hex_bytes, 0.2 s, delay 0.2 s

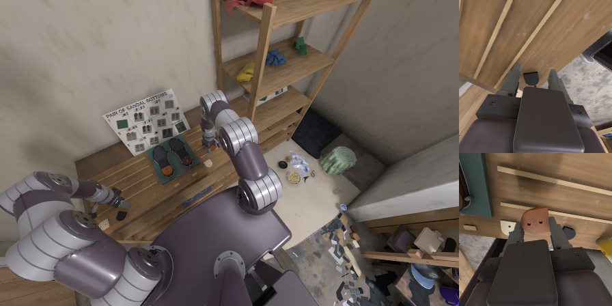R -107 834 523, 1 100 0, 56 0 83, 53. L -552 826 181, 0 100 0, 90 0 -44, 58. Base. Camera 910, 1 86 51, 100 -1 0

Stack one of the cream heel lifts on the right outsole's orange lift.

90C7517CA7F67F23D38975C77E68227FE7FBA47618800800800
